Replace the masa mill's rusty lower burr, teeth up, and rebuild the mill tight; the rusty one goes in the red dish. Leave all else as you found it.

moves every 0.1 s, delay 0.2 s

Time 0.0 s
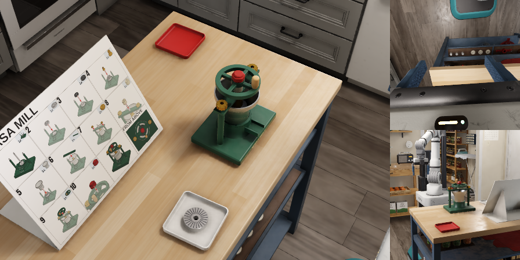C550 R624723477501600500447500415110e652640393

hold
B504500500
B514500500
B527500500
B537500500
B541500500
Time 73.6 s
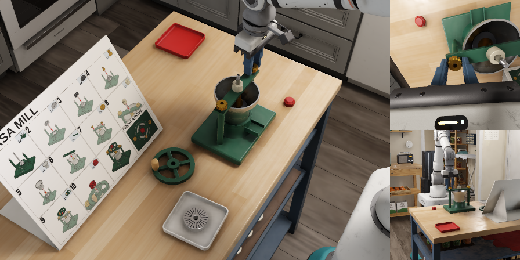C550 R540736498500600500443500418026e604645440

R501499500501442500500
R502499500501442500500
R502499500501441500500
R501499501501441500500
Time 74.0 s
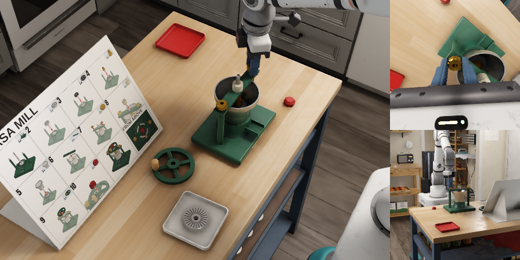C550 R540736498500600500523500403026e604645440

R501499501501441500500
R501499501501442500500
R501499501501442501500
R501500501501441501500
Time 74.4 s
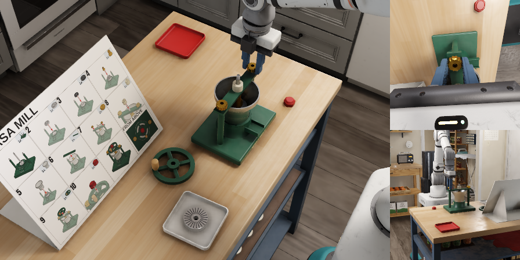C550 R540736498500600499588499453026e604645440

R501500501501441501500
R501500501501444501500
R501500501501459501500
R501500501501476501510
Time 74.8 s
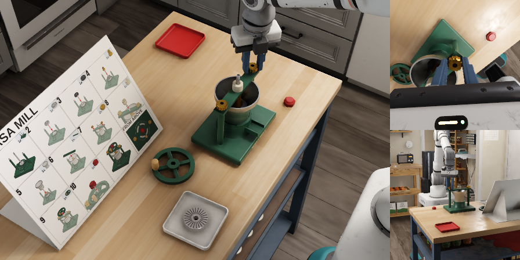C550 R540736498500600500594500534026e604645440

R501500501500490500509
R501500501500497500500
hold
R499499499500504501500
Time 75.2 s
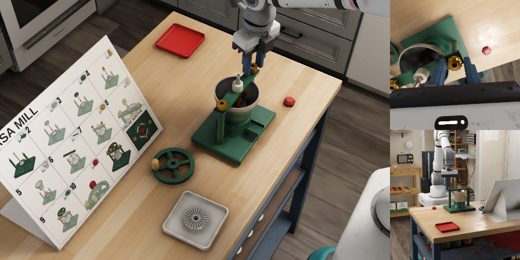C550 R540736498500600500579500561035e604645440

R500499500500523500500
R500500500500544500500
R500500500500556500500
R500500500500559500500
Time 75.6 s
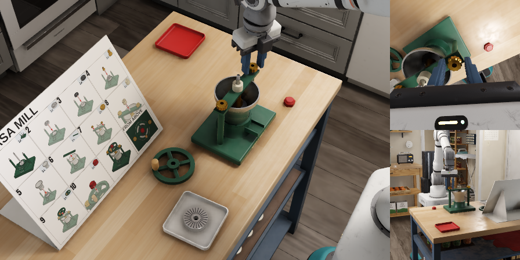C550 R540736498500600500590500543035e604645440

R500500500499559500500
R500500500499558500500
R500500500500558500500
R500499500500559500500
